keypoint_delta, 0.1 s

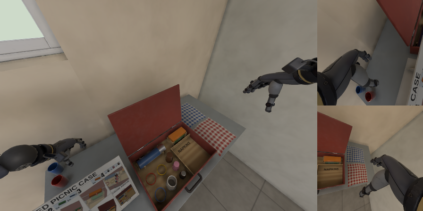R 394 263 335, 0 100 0, -5 0 100, 96, tips 15 -12 123, 21 106 124, 4 106 125, -13 107 122, -28 104 102. L -405 532 230, 0 100 -4, -5 -4 -100, 73, tips 15 -3 124, 24 -91 125, 6 -91 125, -10 -40 66, -21 -39 59. Base. Head -3 42. Camera 827, 0 67 75, 100 0 0

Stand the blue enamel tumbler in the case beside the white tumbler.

R500500500t500500500 L465513498515501507485499497t500500500i500500500m500500500r500500500l501500499 B500500500
